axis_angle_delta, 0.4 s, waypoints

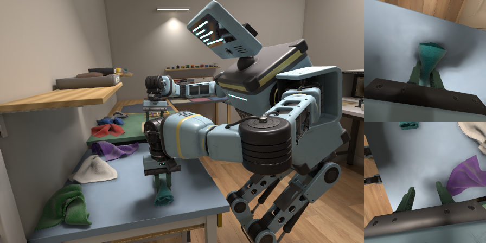R 522 -180 889, 9 22 -97, 100 0 9, 54. L 530 206 778, 1 -5 -100, 100 0 1, 22. Base. Camera 570 818 1162, -18 -95 -25, -98 19 -5

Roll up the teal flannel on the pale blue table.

right position: 0.0 0.0 -0.1
left position: 0.0 1.2 0.0; rotation: -0.99 -0.01 0.12 0.4; gripper: 2.1
base: 0.0 0.0 0.0
